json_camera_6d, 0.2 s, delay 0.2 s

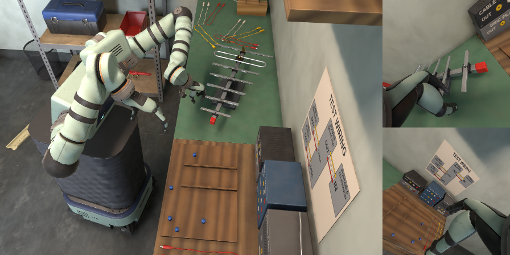R -120 -15 914, 0 65 76, 95 23 -20, 81, tips 13 -10 103, 18 89 104, 3 90 105. L 30 -122 1434, 0 65 76, -92 31 -26, 14, tips 13 -21 104, 13 -58 105, 5 -37 62. Base. Camera 1134, -1 -65 -76
{"right": {"position": [-0.120, -0.015, 0.914], "rotation": [0.309, -0.723, 0.618, 0.951, 0.234, -0.202], "gripper": 0.081, "thumb": [0.013, -0.010, 0.103], "index": [0.018, 0.089, 0.104], "middle": [0.003, 0.090, 0.105]}, "left": {"position": [0.030, -0.122, 1.434], "rotation": [0.402, 0.698, -0.593, -0.915, 0.309, -0.258], "gripper": 0.014, "thumb": [0.013, -0.021, 0.104], "index": [0.013, -0.058, 0.105], "middle": [0.005, -0.037, 0.062]}, "base": [0.000, 0.000, 0.000]}

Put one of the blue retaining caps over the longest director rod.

{"right": {"position": [-0.121, -0.015, 0.913], "rotation": [0.309, -0.722, 0.618, 0.951, 0.233, -0.203], "gripper": 0.081, "thumb": [0.013, -0.010, 0.103], "index": [0.018, 0.089, 0.104], "middle": [0.003, 0.090, 0.105]}, "left": {"position": [0.029, -0.122, 1.433], "rotation": [0.402, 0.697, -0.593, -0.915, 0.310, -0.257], "gripper": 0.014, "thumb": [0.013, -0.020, 0.104], "index": [0.013, -0.058, 0.105], "middle": [0.005, -0.037, 0.062]}, "base": [0.023, -0.111, 0.000]}
